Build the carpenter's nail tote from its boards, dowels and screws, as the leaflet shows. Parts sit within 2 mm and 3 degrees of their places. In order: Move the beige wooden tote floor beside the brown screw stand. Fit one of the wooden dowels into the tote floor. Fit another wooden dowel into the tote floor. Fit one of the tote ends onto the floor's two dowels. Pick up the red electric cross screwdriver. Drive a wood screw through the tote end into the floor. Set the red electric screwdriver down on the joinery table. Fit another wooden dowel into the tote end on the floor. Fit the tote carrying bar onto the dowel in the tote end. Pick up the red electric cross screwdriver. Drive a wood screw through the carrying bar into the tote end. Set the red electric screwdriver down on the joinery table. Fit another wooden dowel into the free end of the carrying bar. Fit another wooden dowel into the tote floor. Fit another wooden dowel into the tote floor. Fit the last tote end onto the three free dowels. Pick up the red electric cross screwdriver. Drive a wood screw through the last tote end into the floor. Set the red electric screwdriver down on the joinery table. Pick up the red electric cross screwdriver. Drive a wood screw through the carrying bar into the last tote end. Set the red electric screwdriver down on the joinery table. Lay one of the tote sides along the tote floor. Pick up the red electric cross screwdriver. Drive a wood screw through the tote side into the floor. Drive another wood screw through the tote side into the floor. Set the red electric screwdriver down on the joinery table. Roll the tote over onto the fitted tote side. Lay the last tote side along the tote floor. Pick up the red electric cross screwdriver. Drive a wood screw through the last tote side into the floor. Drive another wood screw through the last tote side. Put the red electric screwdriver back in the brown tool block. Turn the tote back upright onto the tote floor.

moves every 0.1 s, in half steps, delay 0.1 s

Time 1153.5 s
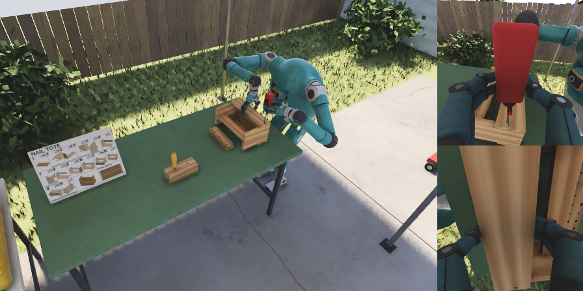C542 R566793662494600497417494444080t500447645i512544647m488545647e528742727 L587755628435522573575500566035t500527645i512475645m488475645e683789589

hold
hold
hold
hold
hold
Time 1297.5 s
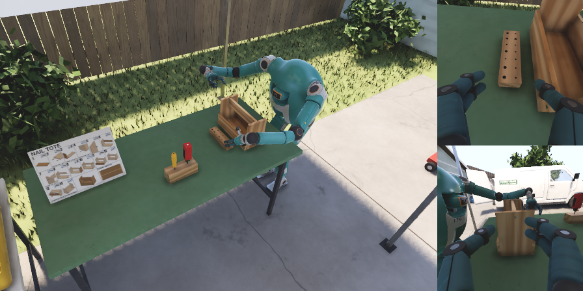C542 R514777720554500416416500446050t500466645i512533646m488533646e549796798 L534810606459566563583499556084t500551646i512450647m488450647e627781594

L470512546
L483508528
L494502511
hold
hold
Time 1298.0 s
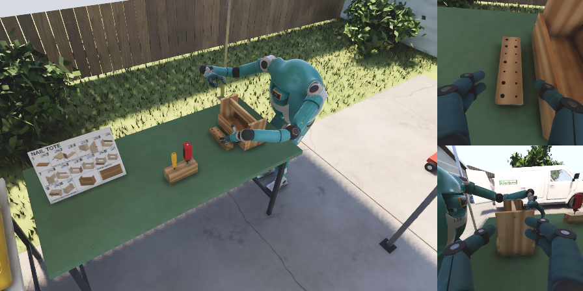C542 R514777720554501416416500446050t500466645i512533646m488533646e549796798 L529812612459566562583499556084t500551646i512450647m488450647e624782597

L497514506t500496500i500502500m500501500
L492530511t500492500i500504500m500504500
L491540515t500497500i500501500m500501500
L491542515t500495500i500503500m500504500
L492540513t500504500i500499500m500499500
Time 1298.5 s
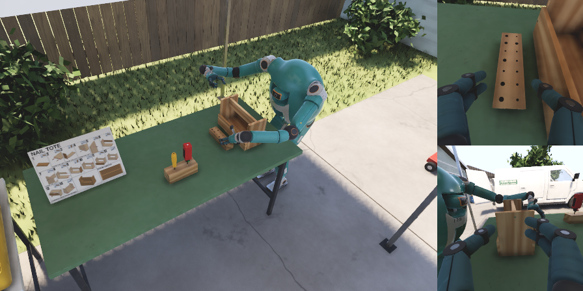C542 R514777720554501416416500446050t500466645i512533646m488533646e549796798 L528820615459566563583499556076t500546646i512452647m488452647e623785600

L492536511m500499500
L492532511i500499500m500499500
L494528509
L497516504
hold
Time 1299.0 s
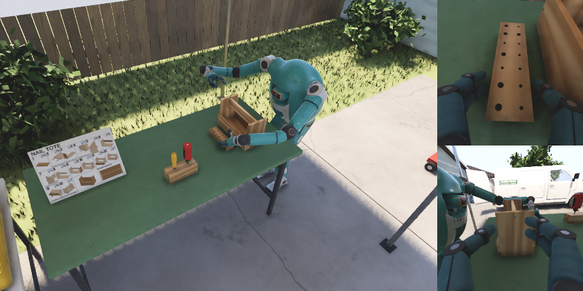C542 R514777720554501416416500446050t500466645i512533646m488533646e549796798 L526827618459566563583499556080t500549646i512452647m488452647e621788603

L500500500
hold
Lt500495500i500504500m500504500
Lt500487500i500512500m500512500
Lt500488500i500512500
Li500512500m500512500
Lt500489500i500512500m500512500
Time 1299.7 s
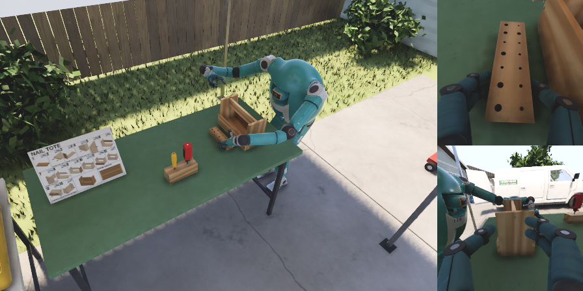C542 R514777720554501416416500446050t500466645i512533646m488533646e549796798 L526827618459566563583499556058t500538646i512463647m488463647e621788603

Lt500492498i500505499m500505499
Lt500478494i500514497m500514497
Lt500466488i500523494m500523494
Lt500466488i500525493m500525493
Lt500464487i500529492m500529492
